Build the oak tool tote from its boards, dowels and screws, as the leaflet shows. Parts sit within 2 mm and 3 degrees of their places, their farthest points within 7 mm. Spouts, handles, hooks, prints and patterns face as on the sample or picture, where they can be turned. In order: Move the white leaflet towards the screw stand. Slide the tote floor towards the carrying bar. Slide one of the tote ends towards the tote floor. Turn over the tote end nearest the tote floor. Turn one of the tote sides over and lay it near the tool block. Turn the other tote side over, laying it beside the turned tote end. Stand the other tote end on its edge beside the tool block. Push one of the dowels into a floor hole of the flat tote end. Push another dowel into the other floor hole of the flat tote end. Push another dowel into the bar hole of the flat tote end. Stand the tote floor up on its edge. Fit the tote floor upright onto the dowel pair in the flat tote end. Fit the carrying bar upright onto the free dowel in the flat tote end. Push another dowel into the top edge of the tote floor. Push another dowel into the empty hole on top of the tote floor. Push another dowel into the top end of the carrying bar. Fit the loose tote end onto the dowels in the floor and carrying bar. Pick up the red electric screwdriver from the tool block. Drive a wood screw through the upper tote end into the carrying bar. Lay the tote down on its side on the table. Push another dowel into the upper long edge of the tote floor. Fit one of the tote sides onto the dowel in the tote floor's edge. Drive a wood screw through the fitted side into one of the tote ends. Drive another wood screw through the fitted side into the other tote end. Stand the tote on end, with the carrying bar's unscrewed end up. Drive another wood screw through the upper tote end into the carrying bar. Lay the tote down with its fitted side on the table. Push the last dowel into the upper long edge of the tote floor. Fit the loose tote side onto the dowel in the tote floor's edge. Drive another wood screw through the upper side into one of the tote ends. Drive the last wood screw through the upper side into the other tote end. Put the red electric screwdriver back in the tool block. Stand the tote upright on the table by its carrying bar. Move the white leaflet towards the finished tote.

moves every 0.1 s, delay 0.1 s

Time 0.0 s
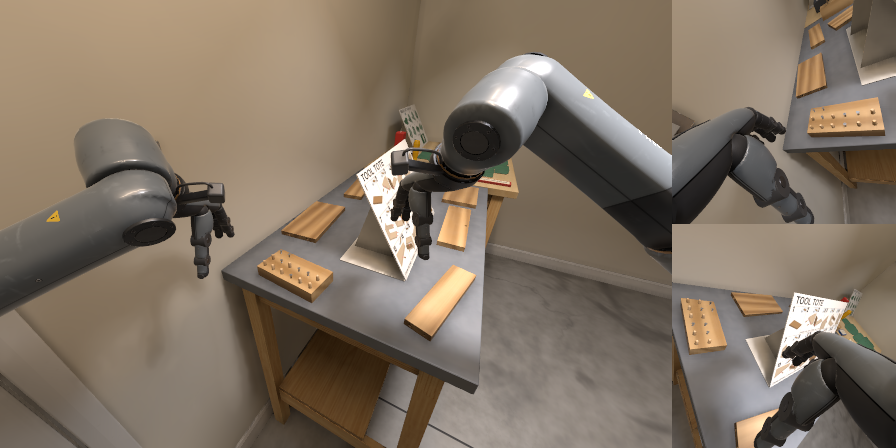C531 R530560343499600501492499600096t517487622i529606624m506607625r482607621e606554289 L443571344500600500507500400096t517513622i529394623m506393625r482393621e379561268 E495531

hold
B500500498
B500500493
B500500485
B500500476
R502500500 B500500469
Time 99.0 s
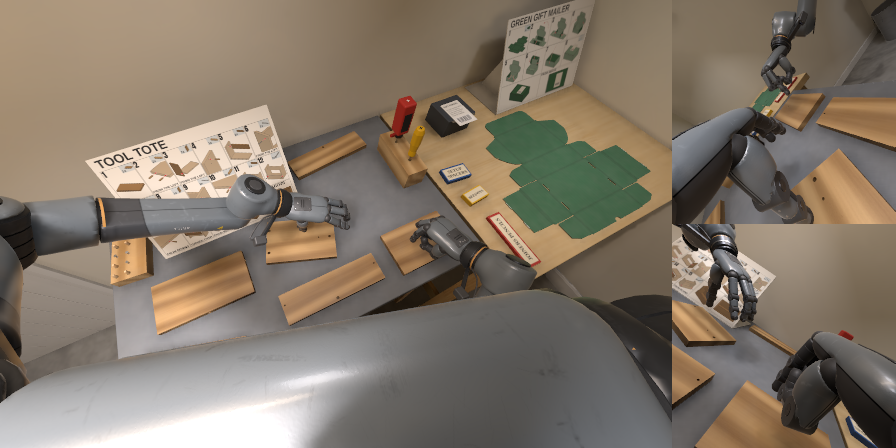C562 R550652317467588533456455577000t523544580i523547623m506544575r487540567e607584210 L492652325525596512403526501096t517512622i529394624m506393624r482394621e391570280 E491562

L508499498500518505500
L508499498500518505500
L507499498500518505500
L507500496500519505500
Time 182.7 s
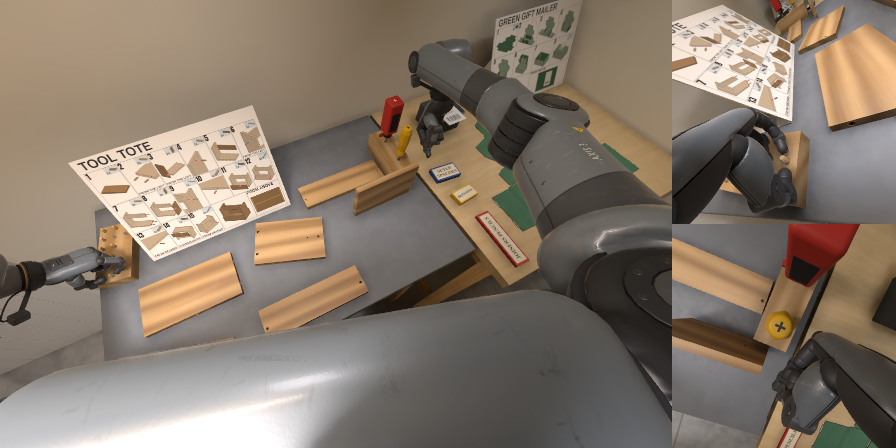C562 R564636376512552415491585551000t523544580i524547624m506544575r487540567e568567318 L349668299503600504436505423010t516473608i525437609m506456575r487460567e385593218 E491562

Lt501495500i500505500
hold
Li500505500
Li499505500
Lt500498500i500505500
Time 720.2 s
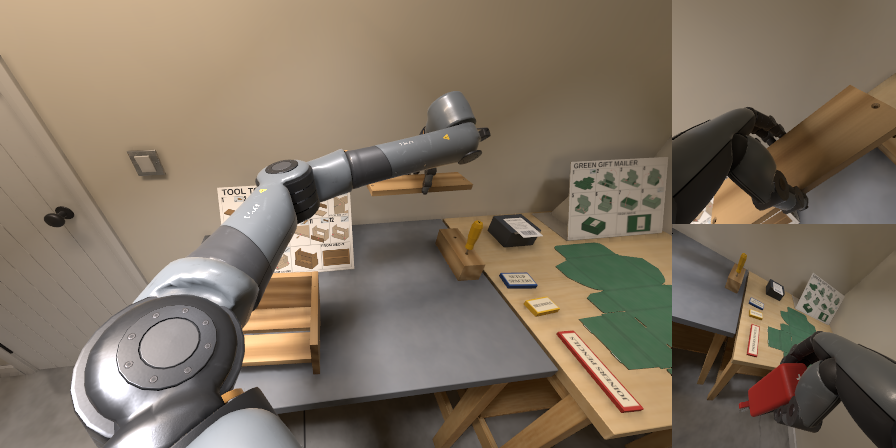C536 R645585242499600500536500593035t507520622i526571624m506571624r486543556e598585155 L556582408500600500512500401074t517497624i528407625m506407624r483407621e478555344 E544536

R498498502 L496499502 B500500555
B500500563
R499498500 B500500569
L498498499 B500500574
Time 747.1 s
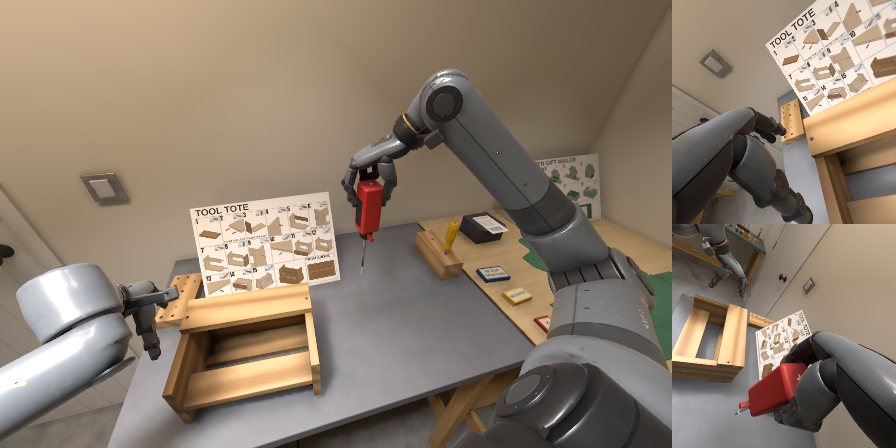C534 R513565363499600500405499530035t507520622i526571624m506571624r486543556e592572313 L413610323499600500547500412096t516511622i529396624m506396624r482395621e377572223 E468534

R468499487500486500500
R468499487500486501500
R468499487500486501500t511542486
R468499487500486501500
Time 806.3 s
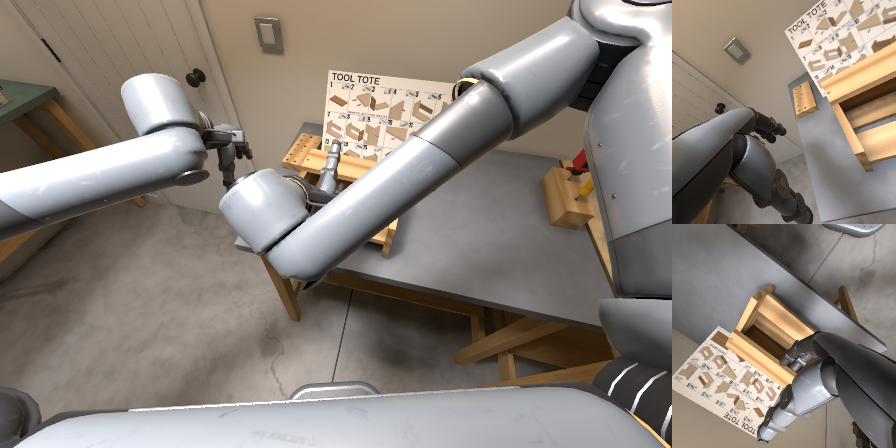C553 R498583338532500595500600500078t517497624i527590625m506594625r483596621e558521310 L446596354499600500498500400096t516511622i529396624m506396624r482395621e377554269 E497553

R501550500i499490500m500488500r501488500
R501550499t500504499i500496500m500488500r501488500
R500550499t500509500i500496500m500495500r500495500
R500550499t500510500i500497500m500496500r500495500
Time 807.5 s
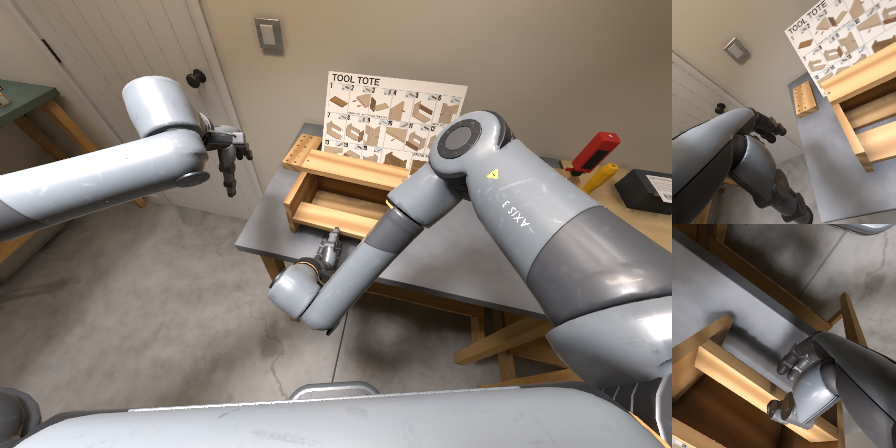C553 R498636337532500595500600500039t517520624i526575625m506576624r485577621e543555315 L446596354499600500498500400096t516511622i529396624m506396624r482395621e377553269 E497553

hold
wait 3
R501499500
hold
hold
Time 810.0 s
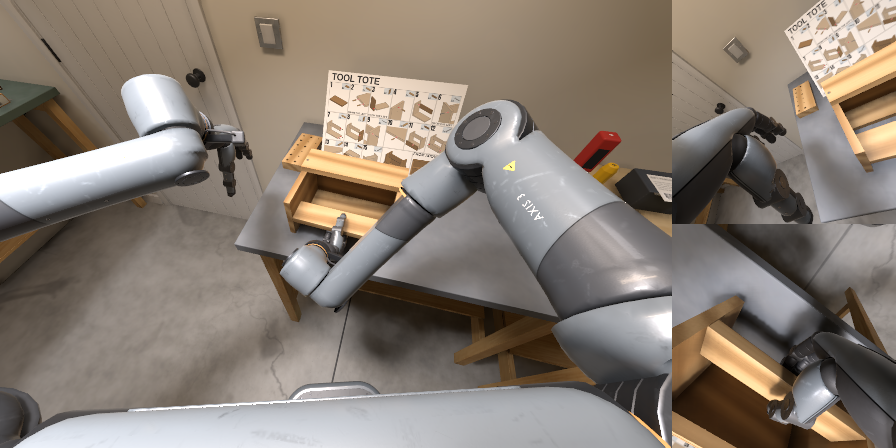C553 R502636348531499595500600501031t517522623i525569625m506571625r485571621e548552315 L446596354499600500498500400096t516511622i529396624m506396624r482395621e377553269 E497553

Rt500504500i499494500m500495500r500495500
Rt500504500i500498500m500495500r500495500
Rt500504500i500499499m500495500r500495500
Rt500504500m500499500r500495500
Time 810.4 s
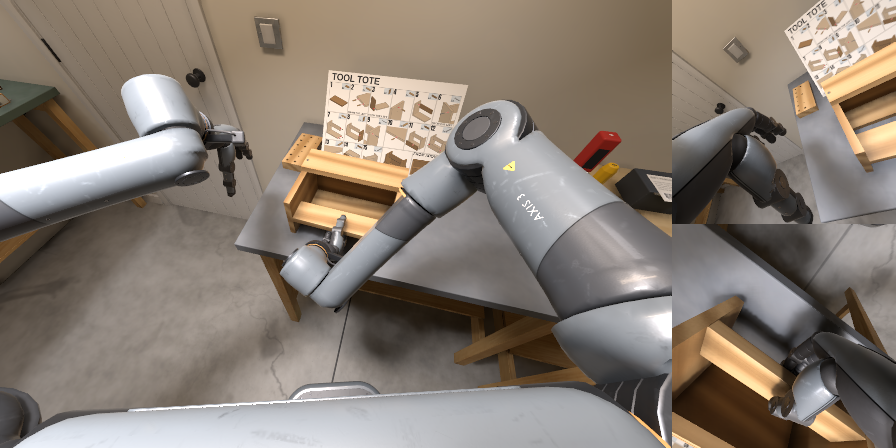C553 R502636347531499595500600501022t517526624i525565625m506565625r486565621e548552315 L446596354499600500498500400096t516511622i529396624m506396624r482395621e377553269 E497553

Rt500504500r500501500
Rt500504500r500501499
Rt500504500
Rt500504500
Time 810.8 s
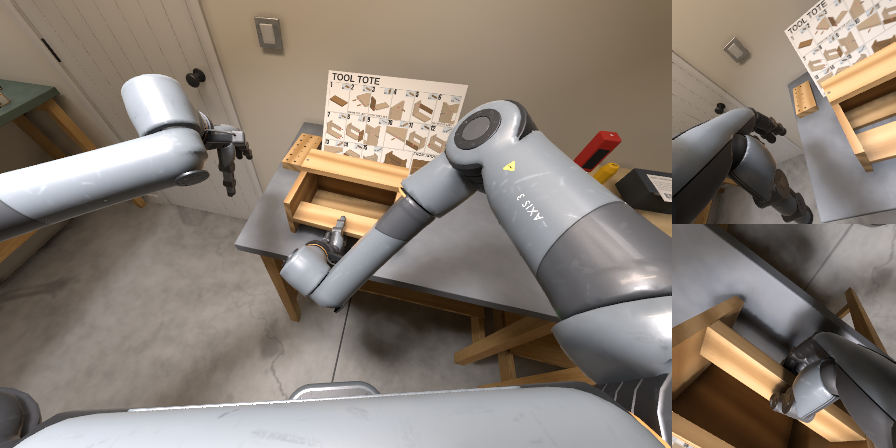C553 R502636348531499595500600501018t517531624i525565625m506565625r486565621e548552315 L446596354499600500498500400096t516511622i529396624m506396624r482395621e377553269 E497553

Rt499504500
Rt499500500r500501500
Rt501515495i499491498m500494498r500498500
Rt504530486i499482493m500489495r500496499
Rt506540478i498476490m500485494r500494498
Rm500486494r500494498
Ri498476490m500486494
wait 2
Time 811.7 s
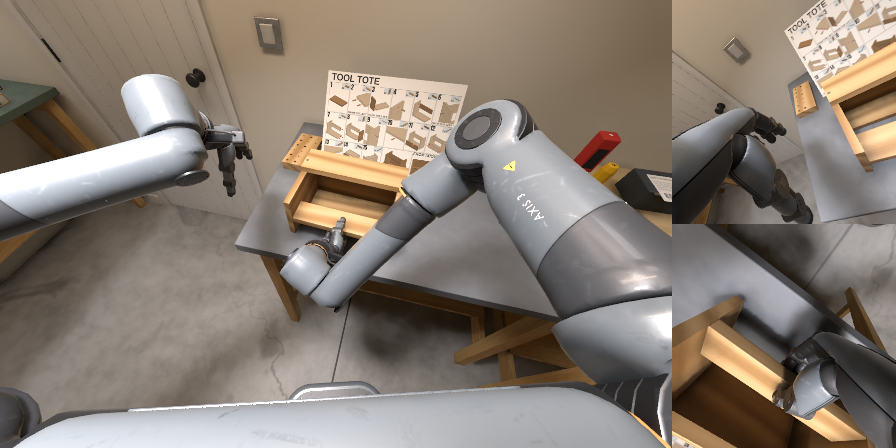C553 R502636348532499595500600501011t516536623i525563624m506564625r486564620e548552315 L446596354499600500498500400096t516511622i529396624m506396624r482395621e377553269 E497553

hold
hold
R499500499
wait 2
R500492499495500501500
R500483500490500503500
R499476501488500504500
R500474501487500505500t507537479i498475489
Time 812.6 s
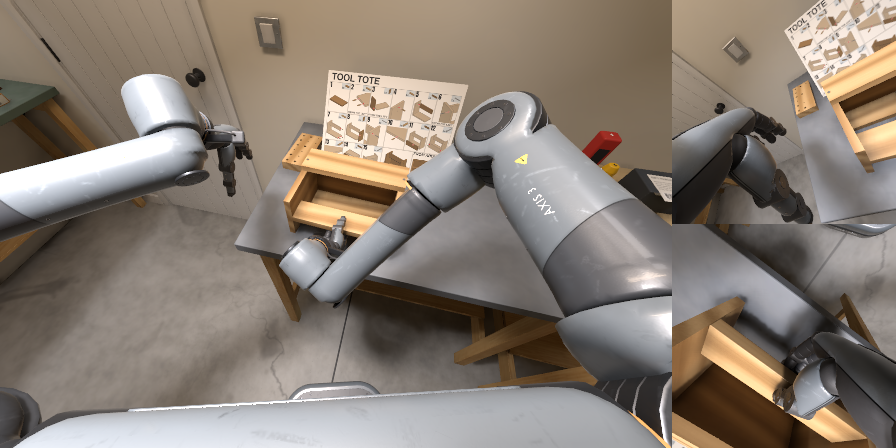C554 R502633347532507595498600493011t516537622i525564625m506565625r486565621e552549315 L446596354499600500498500400096t516511622i529396624m506396624r482395621e377553268 E497553

R500473500487500505500
R500473502487500505500
R501476504486500505500e520479495
R501477506486500505500e518480494
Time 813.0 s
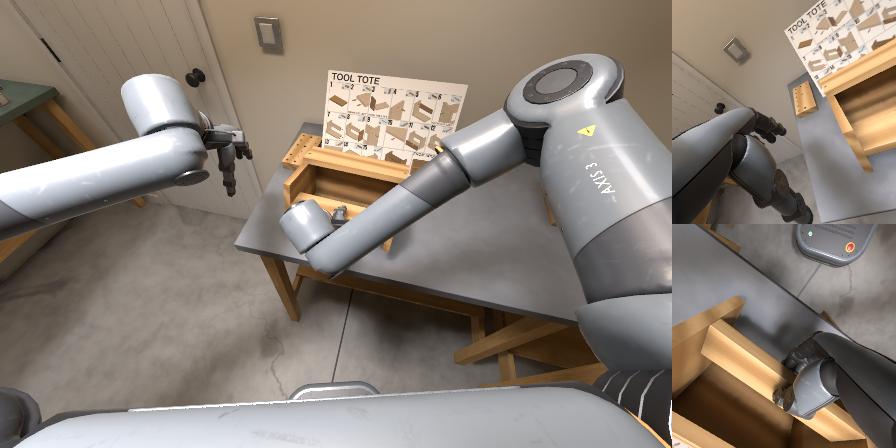C554 R502624349530528591491596473011t516537623i525564625m506565625r486565621e561539314 L446596354499600500498500400096t516511622i529396624m506396624r482395621e377553268 E497553

R502478506487500505500e517482493
R502479506487500505500
R502480507487500505500
R503481509486500504500
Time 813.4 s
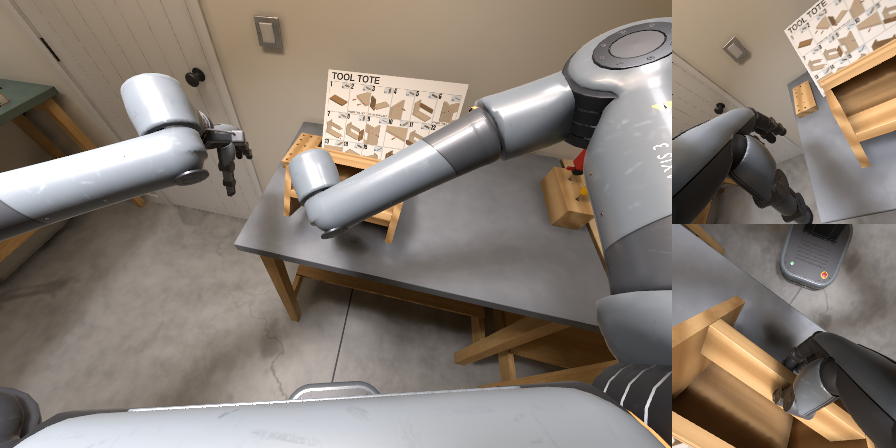C554 R503616352527549583485587453011t516536623i525564625m506565625r486565621e569532311 L446596354499600500498500400096t516511622i529396624m506396624r482395621e377553268 E497553

R503484510486500504500
R503485510487500505500
R503486510487500505500
R504487511487500504500t508537479
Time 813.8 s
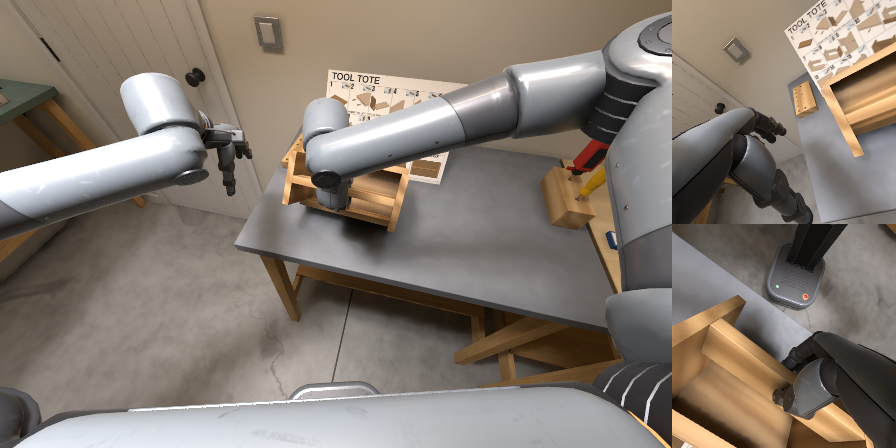C554 R505611356523567570480574436011t517536623i525564625m506564625r486565621e573530310 L446596354499600500498500400096t516511622i529396624m506396624r482395621e377553268 E497553

R504488512487500504500
R504490512486501504500
R504491512486501505500
R504493513487500505500
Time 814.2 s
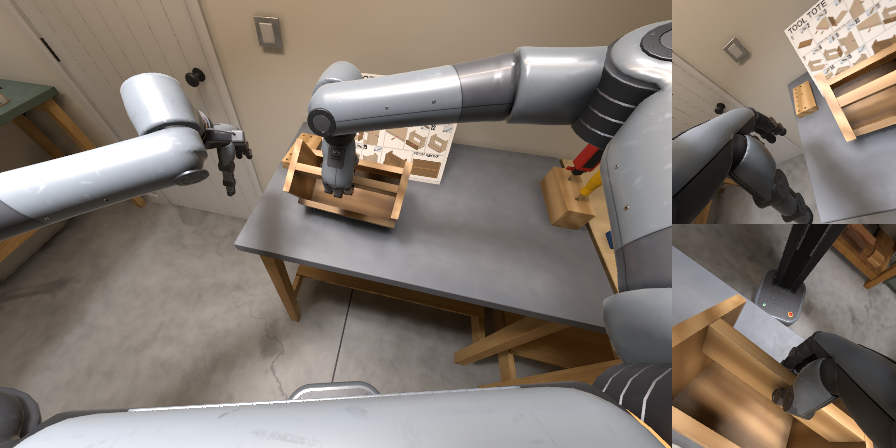C554 R506607362518582554475557422011t517536623i525564624m506564625r486564621e572532310 L446596354499600500498500400096t516511622i529396624m506396624r482395621e377553268 E497553

R505494513487500504500
R505495513487500504500
R504495513487500504500e480510506
R504493513488501504500e478509505
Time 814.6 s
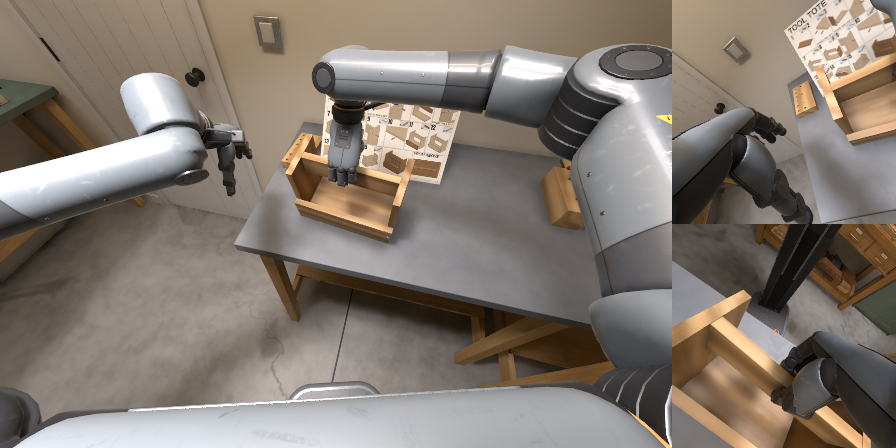C554 R508607367512593535472537411012t519535623i525564624m506564625r486562620e567538312 L446596354499600500498500400096t516511622i529396624m506396624r482395621e377553268 E497553

R509488510490503504500t504539478i498475490e483504504
R515483506492505503500
R523478498496509502500
R529480492499512501500
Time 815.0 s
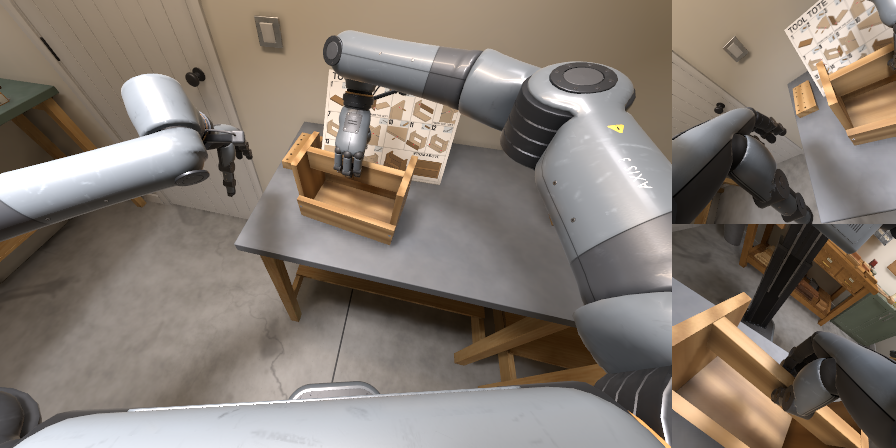C554 R512606371507598517467519408012t518536623i525565625m506564625r486563620e560541314 L446596354499600500498500400096t516511622i529396624m506396624r482395621e377553268 E497553

R521486491501509500500
hold
hold
R496495499
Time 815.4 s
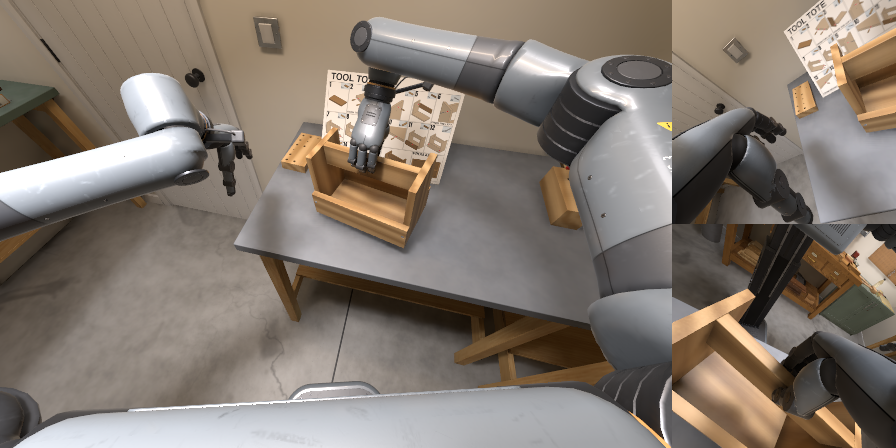C554 R520602370508598516456518412012t517536623i525565625m506564625r486563620e569539312 L446595354499600500498500400096t516511622i529396624m506396624r482395621e376553269 E497553

hold
R508493495500503500500
R524493491501510500500
R535493489501514500500e536493488
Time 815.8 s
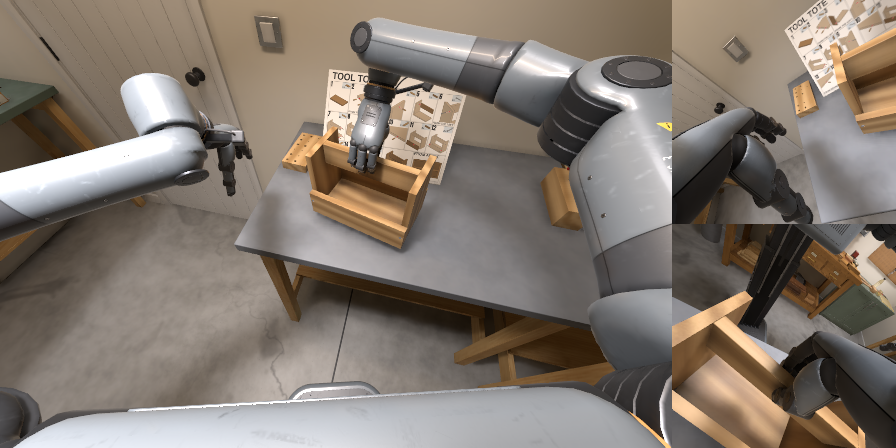C554 R521602369508598515455517413012t517536623i525565625m506564624r486562620e572539311 L446596354499600500498500400096t516511622i529396624m506396624r482395621e378553268 E497553

R538494488500515499500t507538478e536492484
R537494488500516499500e533491484
R534494488500516500500e532492482
R532493489500515500500e529493481
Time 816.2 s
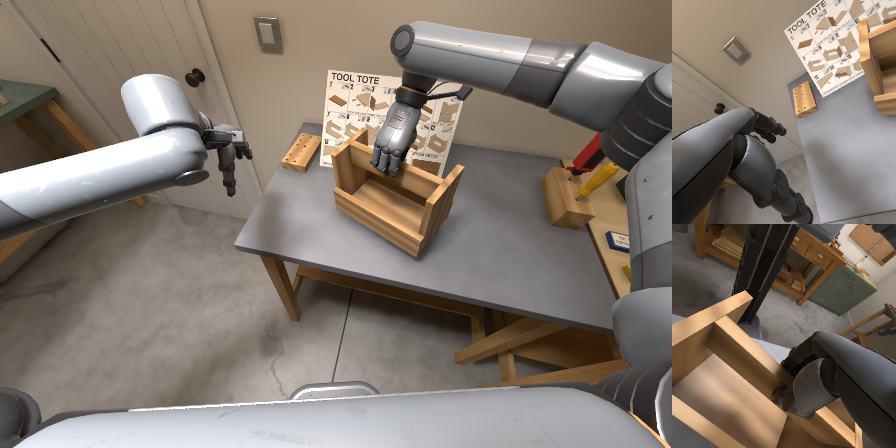C554 R536603366512598513437518424012t518536623i525564625m506564625r486563620e585537305 L446596354499600500498500400096t516511622i529396624m506396624r482395621e377553268 E497553

R532493489501515500500e527493481
R534493489501515500500t505538478e527494478
R535493489500515500500e524494478
R535493489500514499500e521494479
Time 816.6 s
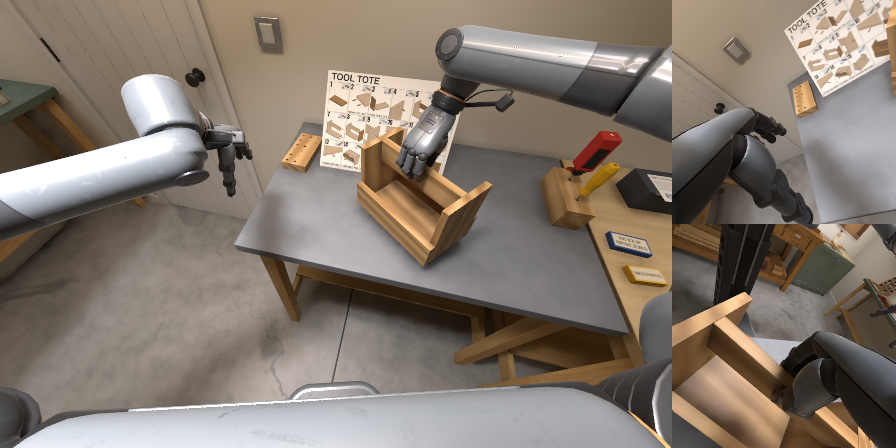C554 R551603362514598510421518441012t518536623i525564625m506563624r486562620e598535296 L446596354499600500498500400096t516511622i529396624m506396624r482395621e377553268 E497553

R534493489500515499500e520494478
R533494489500515499500e519496477
R533494489501515499500e517494477
R533493489501514500500e516494476
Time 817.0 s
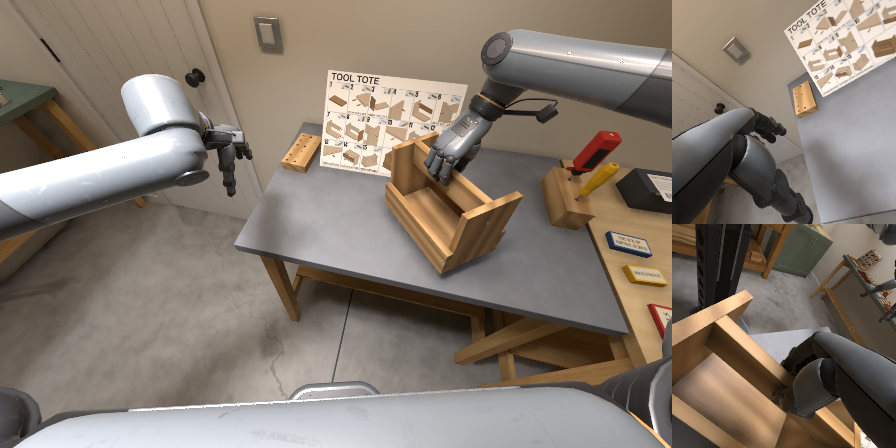C554 R566603358516598506410518459012t517536623i525564625m506563624r486563620e607533287 L446596354499600500498500400096t516511622i529396624m506396624r482395621e377553268 E497553

R533493489500514500500e514495477
R534493489500515499500e512495479
R533494489500515499500
R533493490501515499500
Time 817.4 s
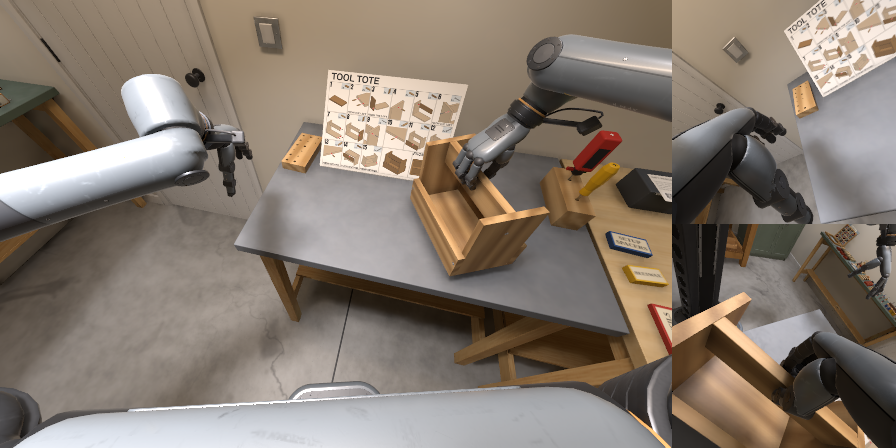C554 R581603354517598503404518480012t517536623i525564625m506563624r486562620e613531277 L446596354499600500498500400096t516511622i529396624m506396624r482395621e377553268 E497553

R533493489500515499500
R533493490500515499500
R533493490501515499500
R533498490501514500500
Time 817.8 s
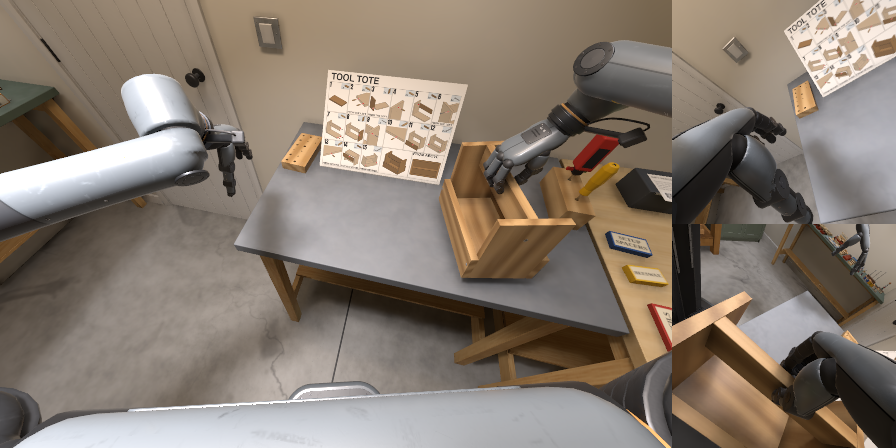C554 R596603350518598499402518502012t517536623i525564625m506563624r486562620e617531268 L446596354499600500498500400096t516511622i529396624m506396624r482395621e377553268 E497553

R532505490500513500500
R529510490500510502500
R524508493502506506500
R518505495502503508500
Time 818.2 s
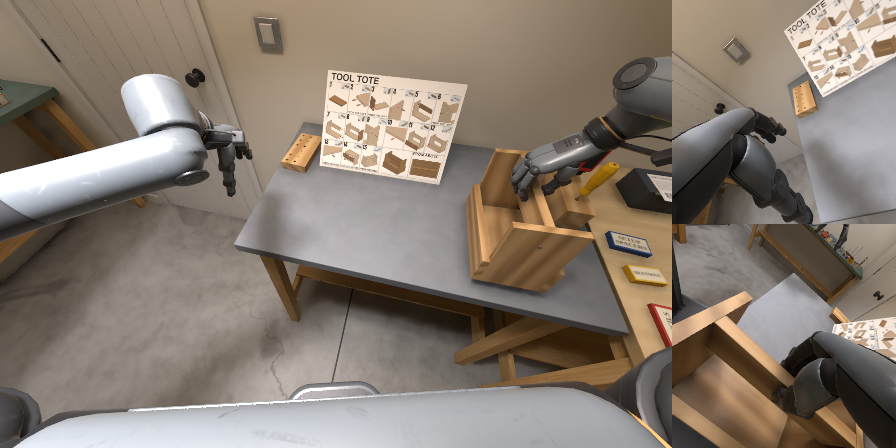C554 R610607346515599496403516521012t518536623i525564625m506563624r486562620e619531262 L446596354499600500498500400096t516511622i529396624m506396624r482395621e377553268 E497553

R513501495501501507500
R509499495501500505500
R508498496501500505500
R506497497501500504500
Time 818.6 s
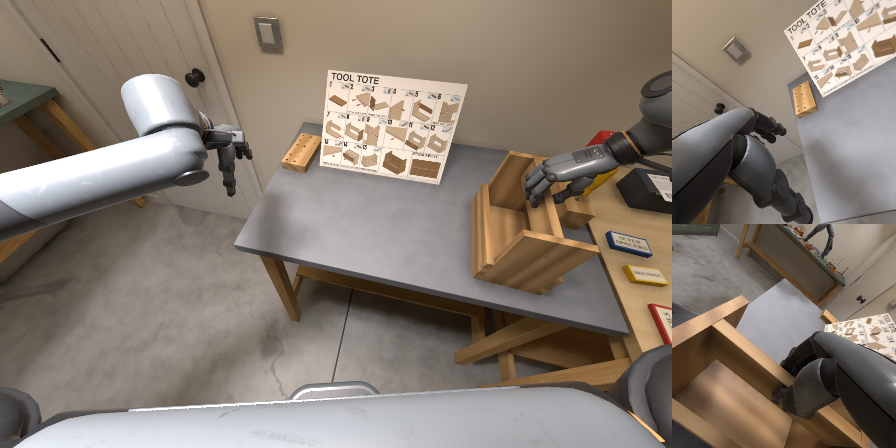C554 R616610345504600499403505523011t517536623i525564625m506563624r486563620e619533262 L446596354499600500498500400096t516511622i529396624m506396624r482395621e377553268 E497553

hold
hold
R499494499500500499500
hold
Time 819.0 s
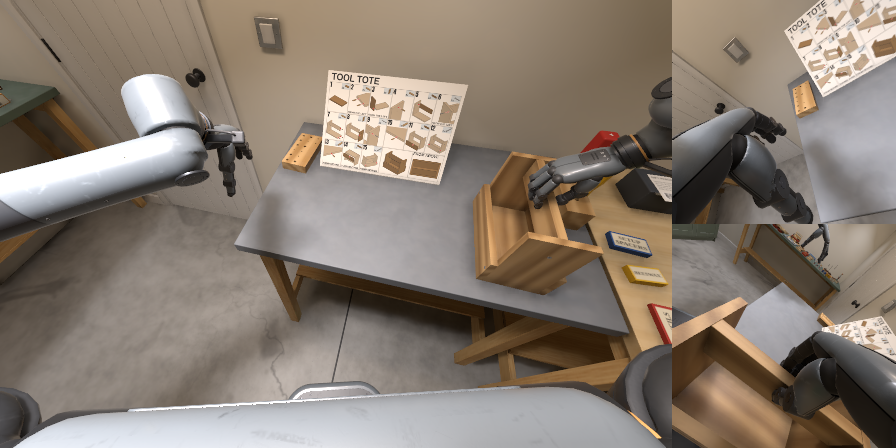C554 R618611345501600500403501523011t517536623i525564625m506564624r486563620e620534263 L446596354499600500498500400096t516511622i529396624m506396624r482395621e377553268 E497553

hold
hold
hold
R499500499500500501500t503523490i499486495m500492497r500498500
R499500498t500502500i500499500m500499500r500499500
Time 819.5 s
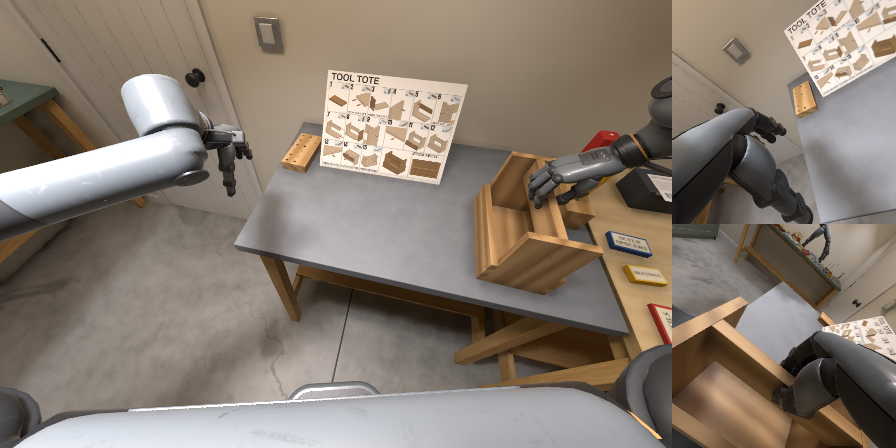C554 R618611345502600500403501523011t517536623i525564625m506564624r486563620e620533263 L446596354499600500498500400096t516511622i529396624m506396624r482395621e377553268 E497553

R499500498t500499500i500501500m500501500r500501500
R500501498t500499500i500502500m500502500r500502500
Rt500499499i500502500m500502500r500503500
R500501499499500500500i500503500m500503500r500503500
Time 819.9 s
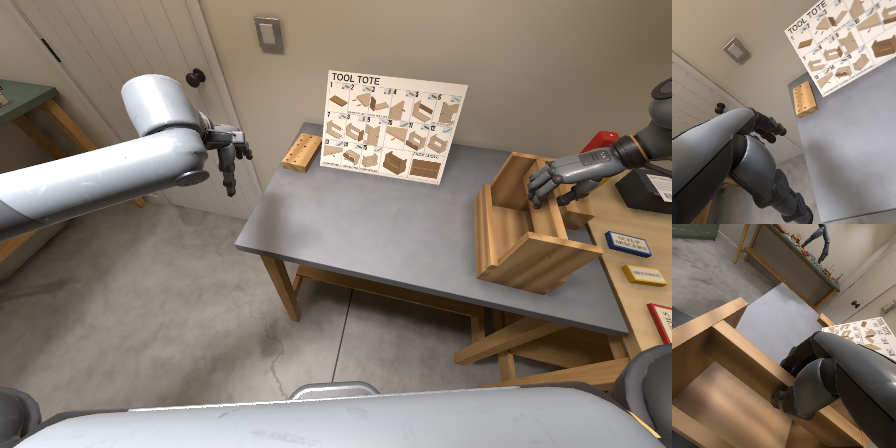C553 R618611345501600500403501523017t517533623i525566625m506566625r486565620e620534263 L446596354499600500498500400096t516511622i529396624m506396624r482395621e377553269 E497553

Rt500490500i501507500m500507500r499508500
Rt500486501i501510500m500511500r499512501
Ri501507500m500507500r499509501
Rt500494500i500502500m500502500r500503500
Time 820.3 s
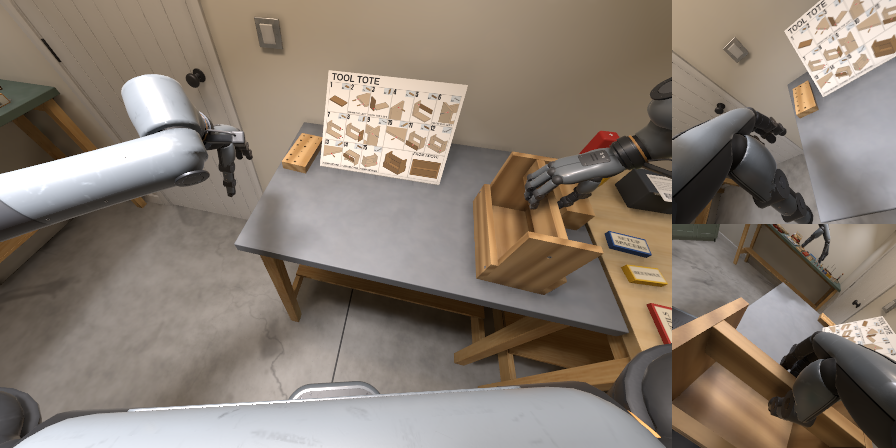C553 R618611345501600499403501523036t517522624i526575625m506575625r485575621e620534264 L446596354499600500498500400096t516511622i529396624m506396624r482395621e377553269 E497553

Rr500499500
hold
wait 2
R500486500
R500473500
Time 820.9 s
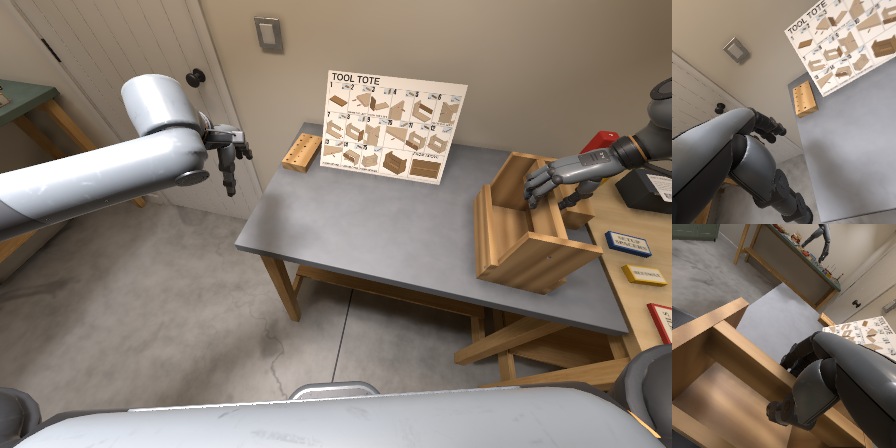C553 R618611345501600499403501523039t517519623i526575625m506575625r485575621e620534264 L446596354499600500498500400096t516511622i529396624m506396624r482395621e377553269 E497553

R499469499
R499474499
R500484500
hold
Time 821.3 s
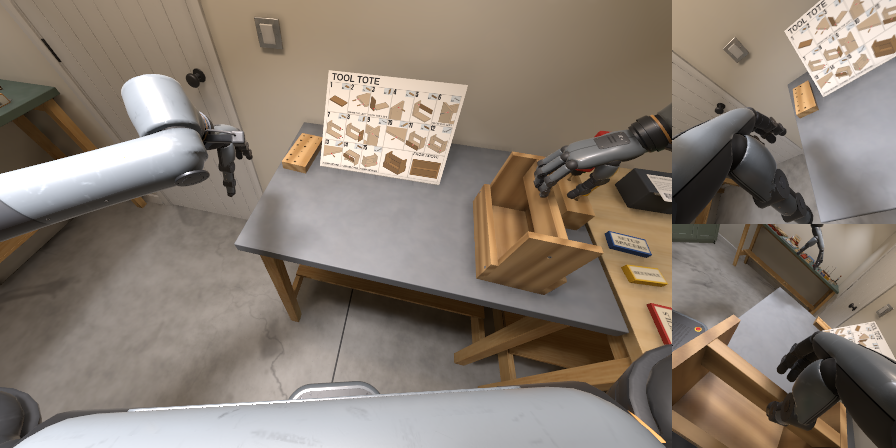C553 R618600345501600500403501523040t517519623i526575625m506575625r485575621e620531261 L446596354499600500498500400096t516511622i529396624m506396624r482395621e377553269 E497553

hold
hold
hold
hold
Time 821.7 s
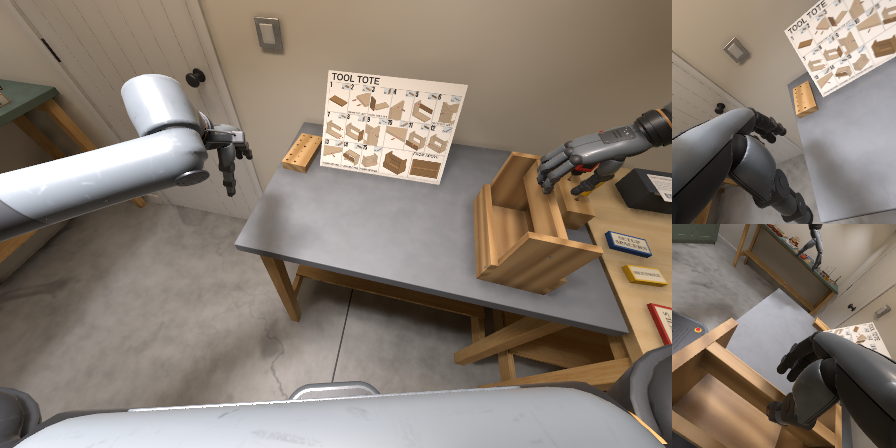C553 R618598345501600499403501523040t517519623i526575625m506575625r485575621e620531261 L446596354499600500498500400096t516511622i529396624m506396624r482395621e377553269 E497553

B500500497
B500500488
B500500473
R502500499 L502499500 B500500458
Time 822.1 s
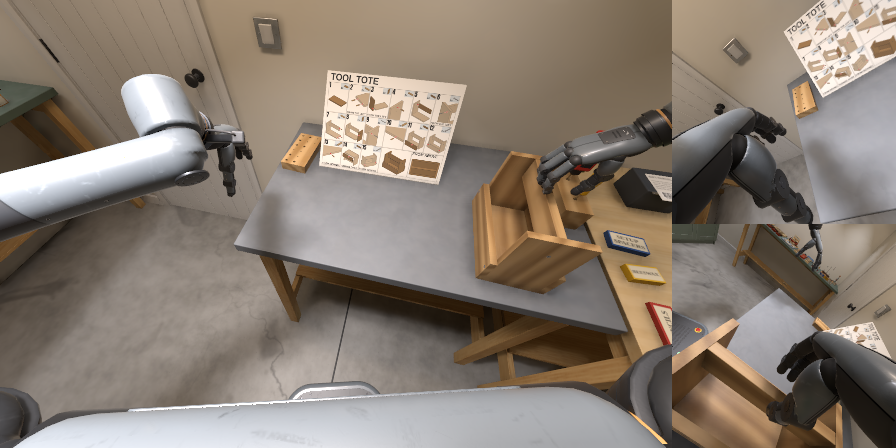C553 R618598345501600499403501523040t517519623i526575625m506575625r485575621e620531261 L446596354499600500498500400096t516511622i529396624m506396624r482395621e377553269 E497553

L503499500 B500500445
R503500498500501501500 B500500437
B500500430
L501500500 B500500426
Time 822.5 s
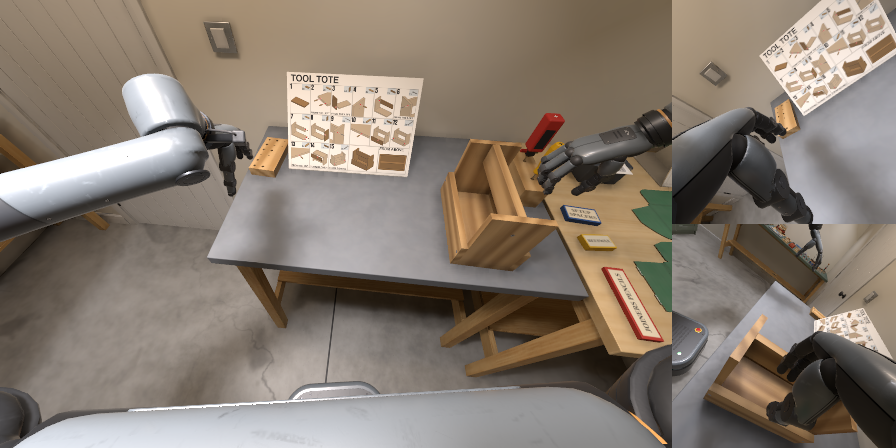C553 R618598344501600499403501523040t517519623i526575625m506575625r485575621e620531260 L446596354499600500498500400096t516511622i529396624m506396624r482395621e377554269 E497553

R500500499 B500500424
B500500424
B500500428
L500499499 B500500435
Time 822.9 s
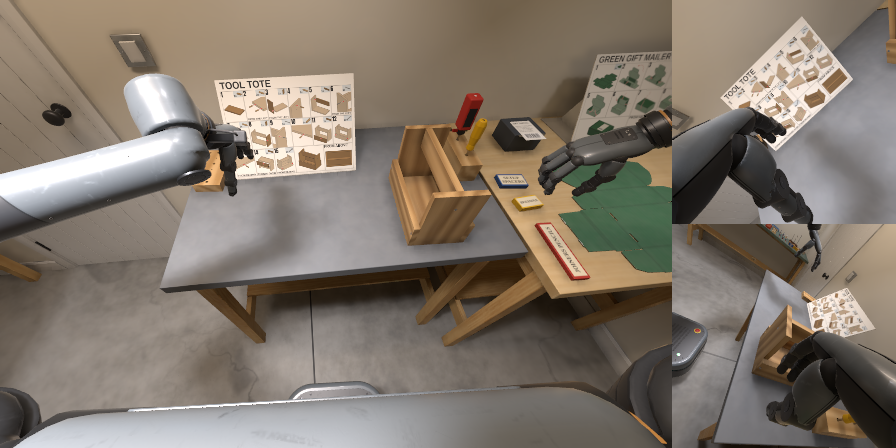C553 R619599344500600499403501524040t517519623i526575625m506575625r485575621e620531260 L447596354499600500498500400096t516511622i529396624m506396624r482395621e378554269 E497553

R499499500 B500500444
B500500456
B500500468
R498499501 L498501500 B500500482
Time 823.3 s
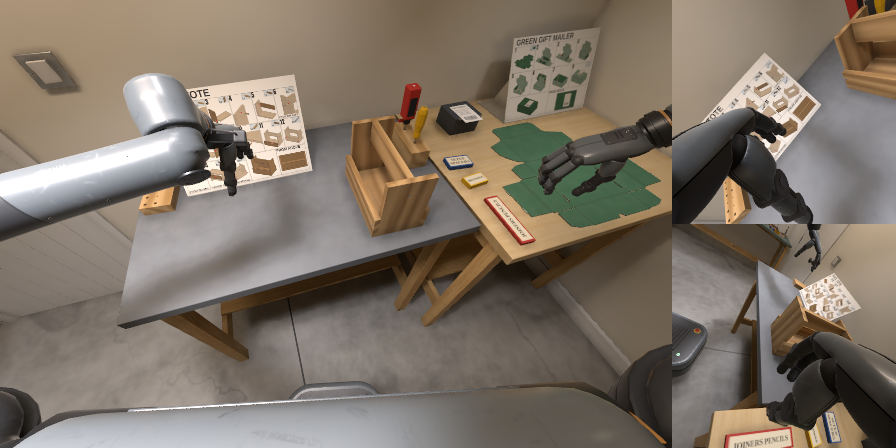C553 R619599344500600499403500524040t517519623i526575625m506575625r485575621e620531261 L447596354499600500498500400096t516511622i529396624m506396624r482395621e377554269 E497553

L498501500 B502500494
R498500501 L497500499 B509500500
L498500500 B521500501
B534500501
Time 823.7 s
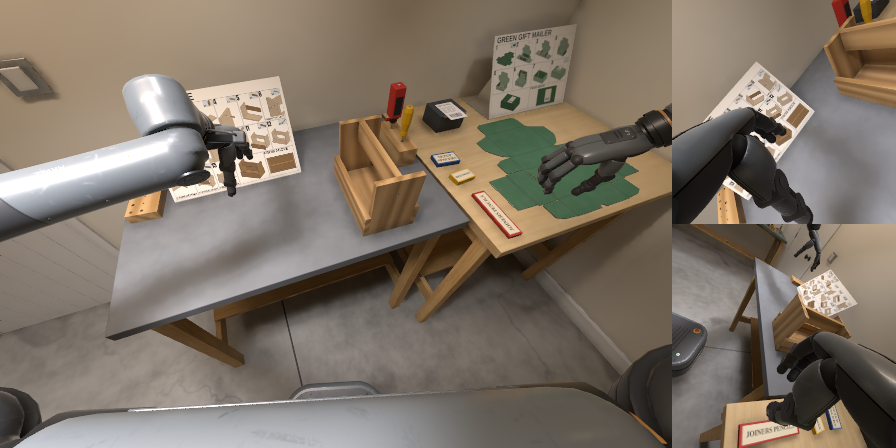C553 R618598345500600500403500524040t517519623i526575625m506575625r485575621e620531262 L446595354499600500498500400096t516511622i529396624m506396624r482395621e377554270 E497553

B545500501
R500503507 B553500501
B558500500
B561500500
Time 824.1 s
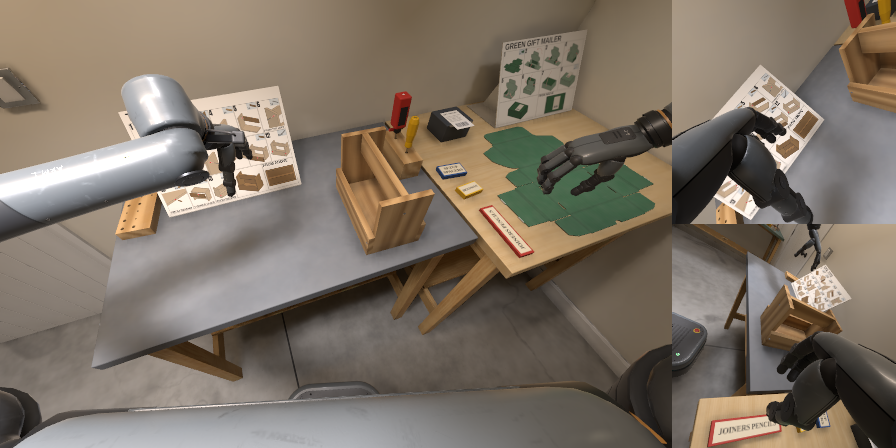C553 R618599345500600499403500524040t517519623i526575625m506575625r485575621e620531261 L446596354499600500498500400096t516511622i529396624m506396624r482395621e377553269 E497553

B562500500
B559500501
R500500500 B553500501
B546500500
